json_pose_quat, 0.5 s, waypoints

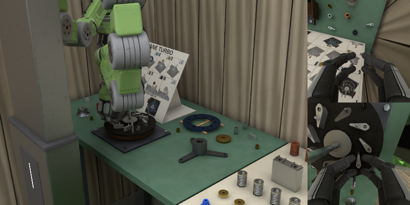R 209 105 66, 1 0 -100, -98 -19 -1, 13, tips 19 -14 147, 18 15 147, -18 12 146, -18 -12 146. L 420 429 216, 0 0 -100, -21 98 0, 13, tips 18 14 147, 18 -15 147, -18 -14 146, -18 14 147. Base. Camera -580 -1170 773, 56 72 -40, 78 -62 -3
{"right": {"position": [0.209, 0.105, 0.066], "rotation": [0.003, -0.770, 0.638, -0.002], "gripper": 0.013, "thumb": [0.019, -0.014, 0.147], "index": [0.018, 0.015, 0.147], "middle": [-0.018, 0.012, 0.146], "ring": [-0.018, -0.012, 0.146]}, "left": {"position": [0.420, 0.429, 0.216], "rotation": [0.001, -0.103, 0.995, 0.000], "gripper": 0.013, "thumb": [0.018, 0.014, 0.147], "index": [0.018, -0.015, 0.147], "middle": [-0.018, -0.014, 0.146], "ring": [-0.018, 0.014, 0.147]}, "base": [0.000, 0.000, 0.000]}

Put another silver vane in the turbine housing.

{"right": {"position": [0.204, 0.098, 0.087], "gripper": 0.015, "thumb": [0.019, -0.015, 0.147], "middle": [-0.018, 0.014, 0.146], "ring": [-0.018, -0.015, 0.146]}, "left": {"position": [0.408, 0.433, 0.203], "rotation": [0.001, -0.181, 0.983, 0.006], "gripper": 0.012, "thumb": [0.018, 0.015, 0.146], "index": [0.018, -0.014, 0.147], "middle": [-0.018, -0.014, 0.147]}}
